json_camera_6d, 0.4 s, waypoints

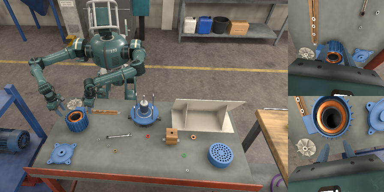R -551 107 1257, 19 72 67, -8 69 -72, 45. L -347 85 1225, -14 72 68, -8 67 -74, 45. Base. Camera 1839, -1 -72 -69
{"right": {"position": [-0.551, 0.107, 1.257], "rotation": [0.978, -0.081, -0.192, -0.082, 0.694, -0.716], "gripper": 0.045}, "left": {"position": [-0.347, 0.085, 1.225], "rotation": [0.986, 0.159, 0.042, -0.077, 0.673, -0.736], "gripper": 0.045}, "base": [0.000, 0.000, 0.000]}

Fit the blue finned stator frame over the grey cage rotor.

{"right": {"position": [-0.551, 0.107, 1.257], "rotation": [0.978, -0.082, -0.192, -0.083, 0.694, -0.716], "gripper": 0.045}, "left": {"position": [-0.383, 0.113, 1.245], "rotation": [0.983, 0.176, 0.057, -0.082, 0.693, -0.717], "gripper": 0.045}, "base": [0.000, 0.000, 0.000]}
